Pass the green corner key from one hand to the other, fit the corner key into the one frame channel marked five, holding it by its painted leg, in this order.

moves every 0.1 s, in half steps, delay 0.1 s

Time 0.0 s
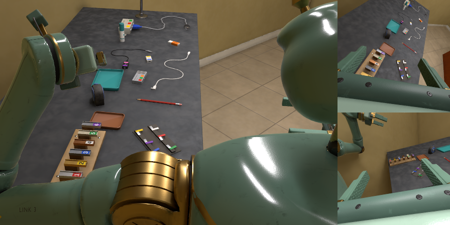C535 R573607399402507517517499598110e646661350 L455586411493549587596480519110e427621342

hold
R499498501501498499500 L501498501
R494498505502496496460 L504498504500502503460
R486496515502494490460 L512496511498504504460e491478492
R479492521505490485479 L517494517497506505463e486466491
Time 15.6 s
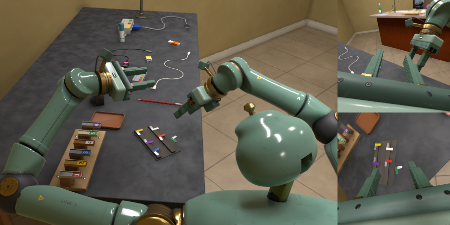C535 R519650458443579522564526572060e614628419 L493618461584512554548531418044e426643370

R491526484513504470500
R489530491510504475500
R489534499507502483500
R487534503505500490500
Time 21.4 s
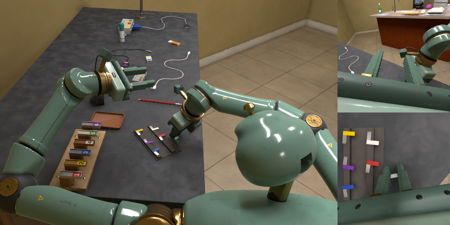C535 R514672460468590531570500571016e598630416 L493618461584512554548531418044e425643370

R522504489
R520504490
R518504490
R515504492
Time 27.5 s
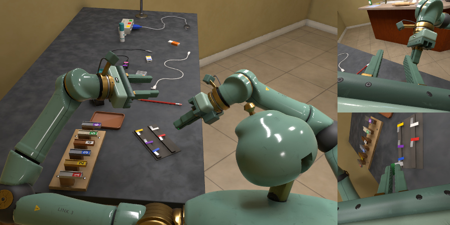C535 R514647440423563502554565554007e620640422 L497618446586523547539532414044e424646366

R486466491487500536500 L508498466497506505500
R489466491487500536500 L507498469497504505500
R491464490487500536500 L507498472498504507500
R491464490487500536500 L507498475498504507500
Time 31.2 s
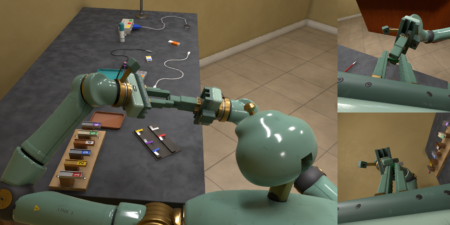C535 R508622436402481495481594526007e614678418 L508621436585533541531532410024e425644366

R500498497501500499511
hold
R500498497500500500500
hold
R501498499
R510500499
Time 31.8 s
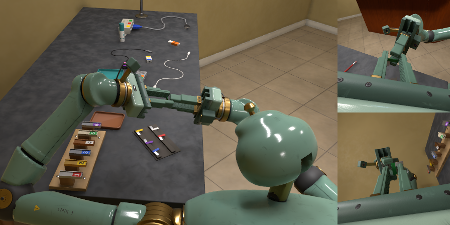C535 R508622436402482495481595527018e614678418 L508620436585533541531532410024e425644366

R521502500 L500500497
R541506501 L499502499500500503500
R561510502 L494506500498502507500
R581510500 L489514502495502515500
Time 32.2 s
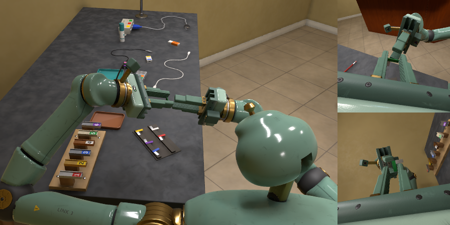C535 R513623436402482495481595527018e618680418 L508621436585533541531532410024e425644366

R592510501 L481522503493502522500
R591508500 L477526504491502529500
R579506499 L473530506490502533500
R557504498 L470532505488502535500
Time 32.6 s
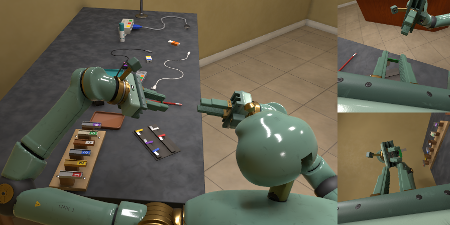C535 R532626436402482496481595527018e633685415 L504625437579548538524532408024e425640368

R534502496 L467532505488502535500e510474520
R516500497 L467532505489502536500
L470532505489502536500
L470528505489500536500
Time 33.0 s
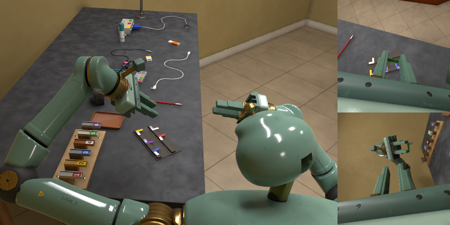C535 R540627436402482495481594527018e639687413 L497633438565570531515529405024e427635371

L467530505489502536500
L467530505489502536500
L467528505488502535500
R501498499 L467526505489502536500
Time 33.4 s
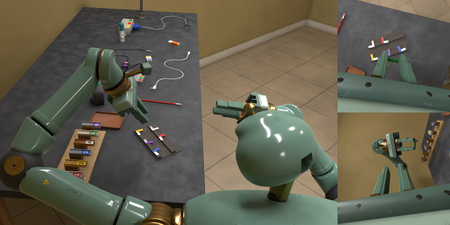C535 R540627436402482495481594527018e639687413 L490640440544586524507524403024e430628374

L467528505489502536500
L467528505491502535500
L466526504490502533500
L466524504488502535500
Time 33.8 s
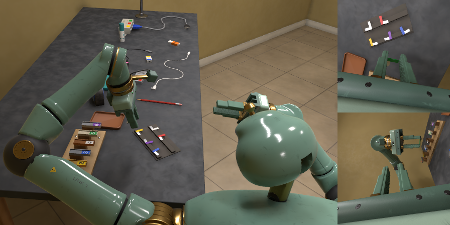C535 R540627436402482495481594527018e639687413 L483646441521597516500516401024e434621377

L467526505489502536500
L467526505489502536500e522474518
L466524504490502533500
L467526505493502528500
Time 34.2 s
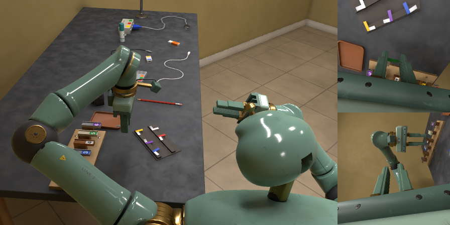C535 R540627436402482495481594527018e639687413 L476652442495600507495507400024e439614380

L469528504494502524500
L473528503495502515500
L479526500497500508500
L486518499
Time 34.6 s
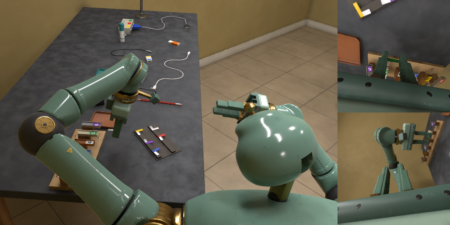C535 R540627436402482495481594527018e639687413 L469659444478597502493501400024e441612382

L492510500501500501500
L496504498
hold
hold
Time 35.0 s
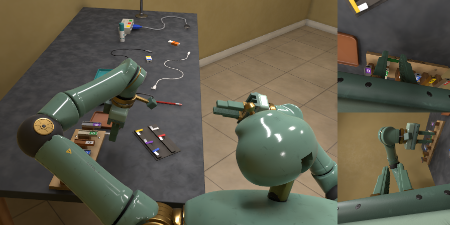C535 R540627436402482495481594527018e639687413 L467662444476597502493500400024e440613382

hold
L494502500
L489504502501500501500
L481506503
L480506502501498501500
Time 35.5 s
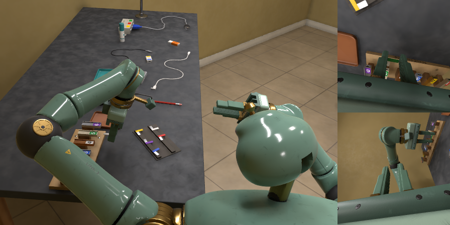C535 R540627436402482495481594527018e639687413 L465662444476597502493501400024e440614382

L484502501
L492500500
L496500498
hold
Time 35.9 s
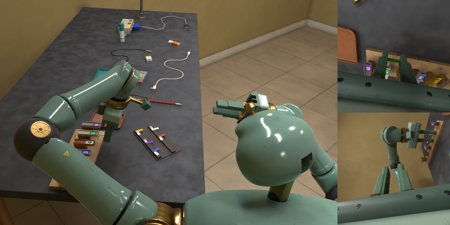C535 R540627436402482495481594527018e639687413 L462663445475597502494501400024e439615381

hold
hold
L499496499
L499496499501502501500
L496498498
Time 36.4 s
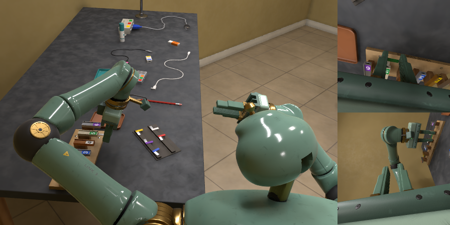C535 R540627436402482495481594527018e639687413 L462663445475597503494501400024e438615381

L496498498
L494498500
L494498500
hold
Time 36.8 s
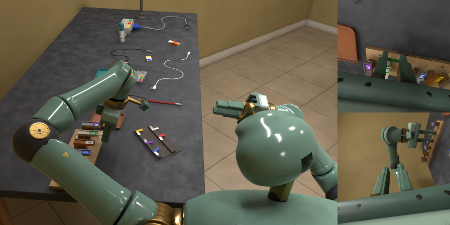C535 R540627436402482495481594527018e639687413 L461663445475597503493501400024e438615380

L499498499
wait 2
L496498498
L493498498
L489498499
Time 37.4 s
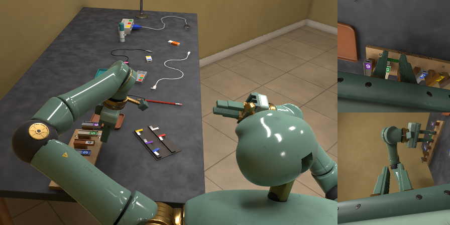C535 R540627436402482495481594527018e639687413 L460663445475597503493501400024e438615380

L486498499
L489498499e496508498
L492498500
hold
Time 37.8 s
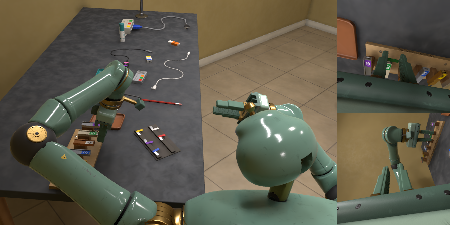C535 R540627436402482495481594527018e639687413 L457663445475597503493501400024e437616379

hold
L497498500
hold
L497498500501500501516
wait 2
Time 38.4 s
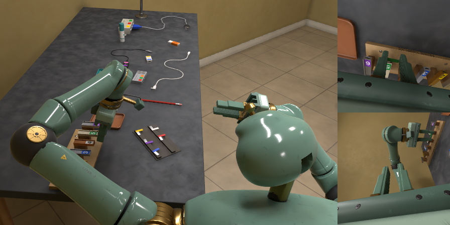C535 R540627436402482495481594527018e639687413 L457663445475597503493501400032e437617379

hold
L501498499
L503494497
L507490496
R499498499 L514478498
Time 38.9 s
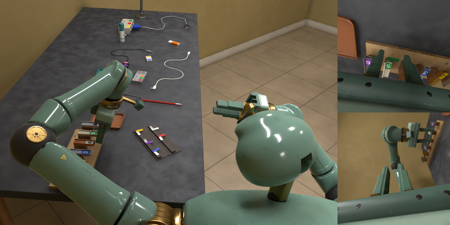C535 R540627436402482495481594527018e639687413 L457663445474597503493502400040e437616379

L521464497
L531448496
L536438495
L536436495
